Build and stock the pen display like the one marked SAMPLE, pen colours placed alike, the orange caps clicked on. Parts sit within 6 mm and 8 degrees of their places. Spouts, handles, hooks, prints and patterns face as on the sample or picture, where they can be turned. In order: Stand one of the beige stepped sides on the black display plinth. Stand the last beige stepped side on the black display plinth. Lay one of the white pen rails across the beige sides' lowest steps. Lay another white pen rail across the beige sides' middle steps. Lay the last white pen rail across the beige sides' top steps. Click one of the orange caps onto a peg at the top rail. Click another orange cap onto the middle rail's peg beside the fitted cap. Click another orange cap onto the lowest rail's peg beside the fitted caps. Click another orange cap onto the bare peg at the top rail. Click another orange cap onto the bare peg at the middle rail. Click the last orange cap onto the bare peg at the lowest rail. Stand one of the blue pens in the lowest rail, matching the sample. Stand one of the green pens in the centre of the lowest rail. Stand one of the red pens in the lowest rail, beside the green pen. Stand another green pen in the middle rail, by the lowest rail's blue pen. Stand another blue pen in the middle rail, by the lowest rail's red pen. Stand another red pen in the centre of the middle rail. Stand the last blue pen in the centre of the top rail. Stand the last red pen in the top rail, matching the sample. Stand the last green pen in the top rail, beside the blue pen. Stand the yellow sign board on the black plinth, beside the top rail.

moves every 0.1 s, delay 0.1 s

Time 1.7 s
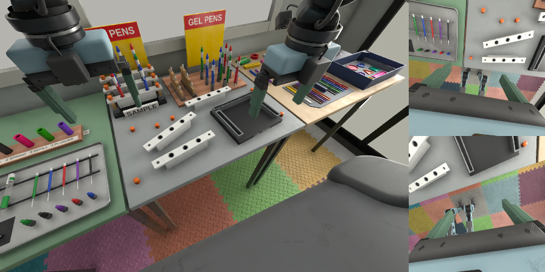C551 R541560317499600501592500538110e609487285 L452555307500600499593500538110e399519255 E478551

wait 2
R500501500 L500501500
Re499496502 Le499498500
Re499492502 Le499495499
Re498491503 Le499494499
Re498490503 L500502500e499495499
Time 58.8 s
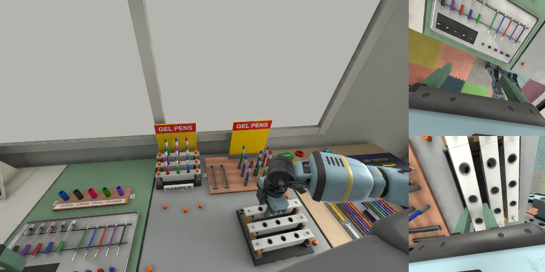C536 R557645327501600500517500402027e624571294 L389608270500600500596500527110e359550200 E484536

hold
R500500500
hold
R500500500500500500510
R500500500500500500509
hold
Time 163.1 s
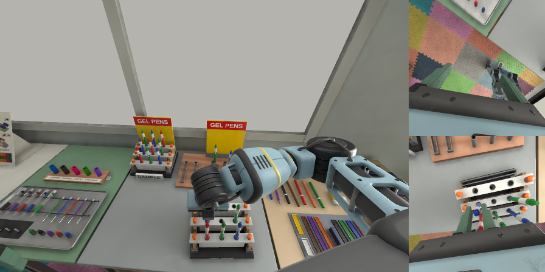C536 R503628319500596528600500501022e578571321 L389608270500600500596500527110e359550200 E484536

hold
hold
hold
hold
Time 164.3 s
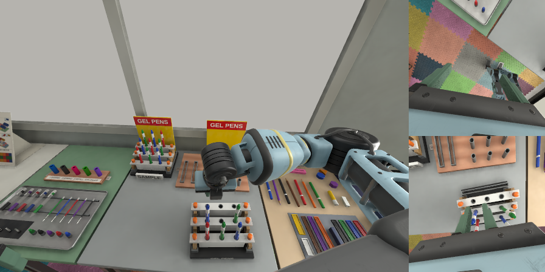C536 R511617332499596528600500505025e590563319 L389608271500600500596500527110e359550200 E484536

R525504544500496500500
R525504543500496500500
R525505544500495500500
R525505544501495500500
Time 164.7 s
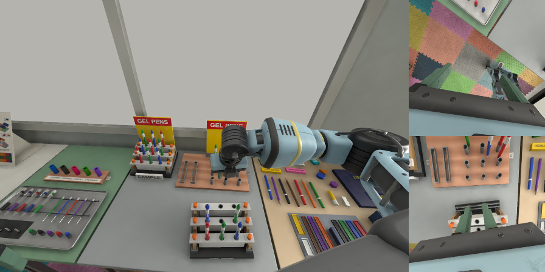C536 R522619352497596528599500512025e599562316 L389608270500600500596500527110e359550200 E484536

R525505544501496500500
R525504544500496500500
R526504544500496500500
R525504543501496500500
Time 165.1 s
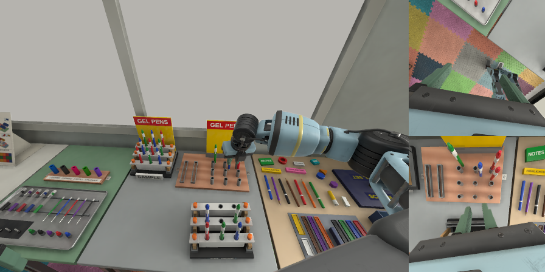C536 R533621371495596527598500518025e601562315 L389608270500600500596500527110e359550200 E484536

R522505539501496500500
R518504532501496500500
R513502522
R507501512
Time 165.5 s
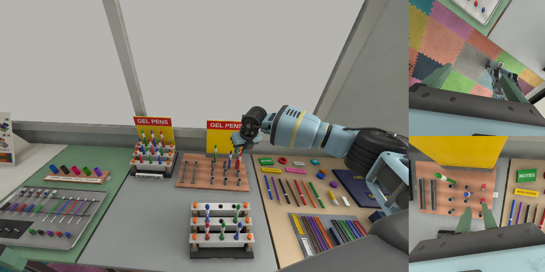C536 R543623387493596528597500524025e599562316 L389608270500600500596500527110e359550200 E484536

R503500505
hold
hold
hold
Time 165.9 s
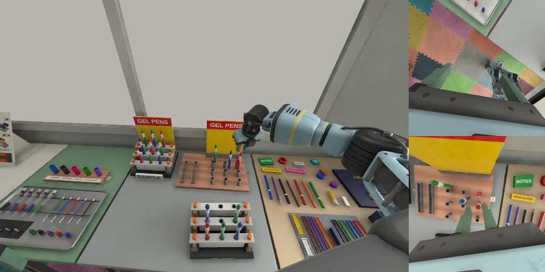C536 R544623389493596528597500524025e598562316 L389608270500600500596500527110e359550200 E484536

hold
R500508500500501500500
R501517500500502500500
R501524500
R500524500500501500500
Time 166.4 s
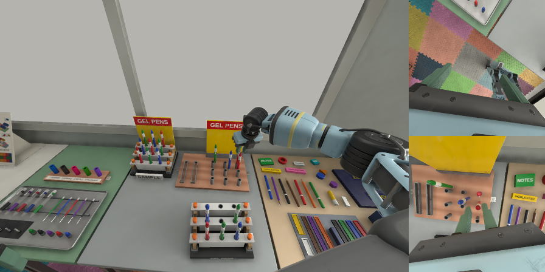C536 R544626389494596528597500523025e598564316 L389608271500600500596500527110e359550200 E484536

R499520499
R500512500
R500506500
hold
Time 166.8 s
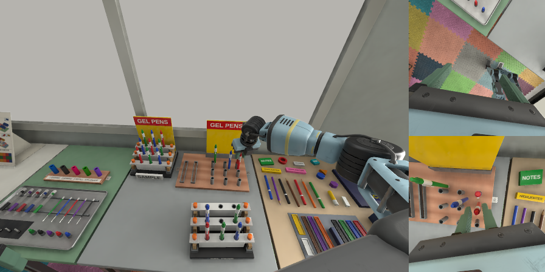C536 R544635389494596528598500522025e596568316 L389608270500600500596500527110e359550200 E484536

hold
R500500500500500500484
hold
hold
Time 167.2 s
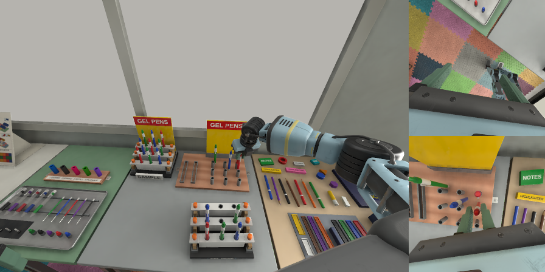C536 R544635389494596528598500522011e596568316 L389608270500600500596500527110e359550200 E484536

hold
hold
R500500500500500500497
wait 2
R500493500
R500485500
R500474500
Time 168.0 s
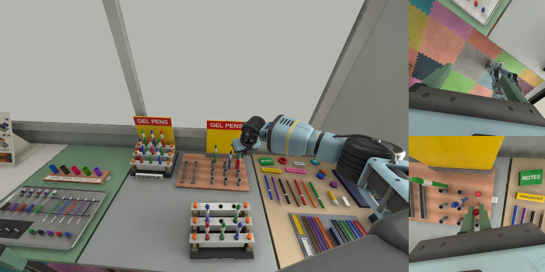C536 R544633389494596528598500522011e596567316 L389608270500600500596500527110e359550200 E484536

R499469498
R496470490500501500500
R492476479
R487481467499502499500
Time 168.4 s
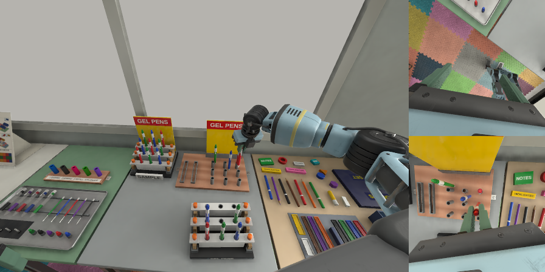C536 R543621386494596528598500521011e599562315 L389608270500600500596500527110e359550200 E484536

R484486458499504499500e511491495
R481489454500504500500e510492496
R481489453500504500500
R481490453499504500500
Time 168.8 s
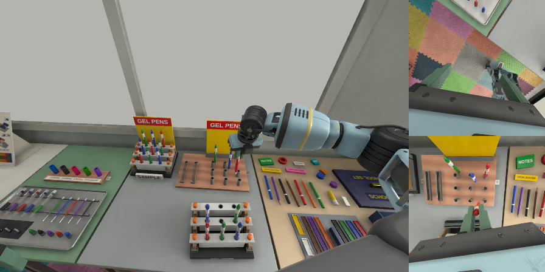C536 R535614365497596529599499515011e605558313 L389608270500600500596500527110e359550200 E484536

R481489453499504500500
R481490453499504500500
R480490453499504500500
R480490453499503500500
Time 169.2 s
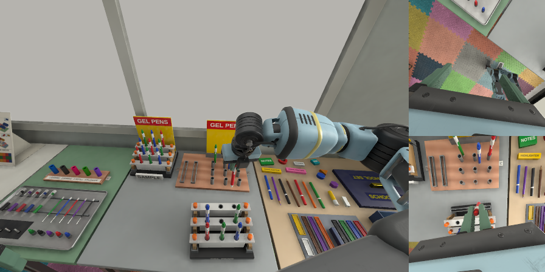C536 R527609347498596528600499510011e604557313 L389607270500600500596500527110e359550199 E484536

R481491453500503500500
R482496455500504500500
R483503459499504500500
R487515469499503500500
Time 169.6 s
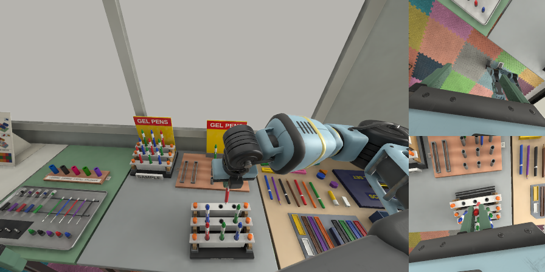C536 R518607324500596528600499504011e595558318 L389608270500600500596500527110e359550200 E484536

R492523481499502500500
R497520490
R499513497500501501500
R499507499
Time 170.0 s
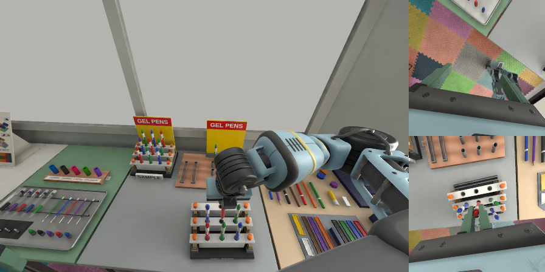C536 R516615319500596528600499501011e591563318 L389607270500600500596500527110e359550199 E484536

hold
R500500500
hold
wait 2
R500506501500501500500
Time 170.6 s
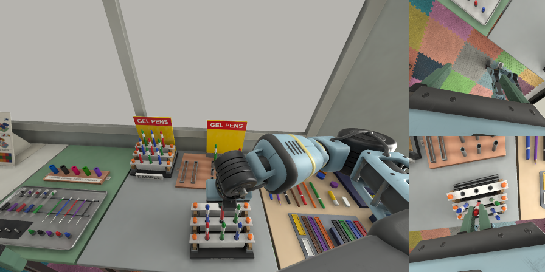C536 R516616319500596528600500501011e592563318 L389607270500600500596500527110e359550199 E484536

R501512501500502500500e501502499
R501514501
R500514501
R500516500500500501500
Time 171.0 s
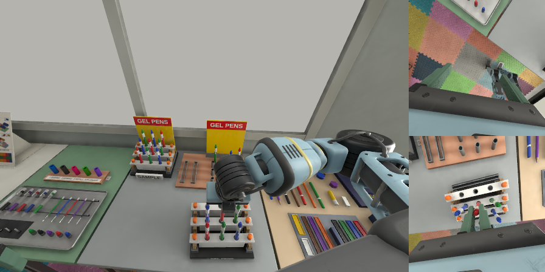C536 R516621319501596528600500499011e591565318 L389608271500600500596500527110e359550200 E484536

R500514500
R500512500
R500509500
R500505500
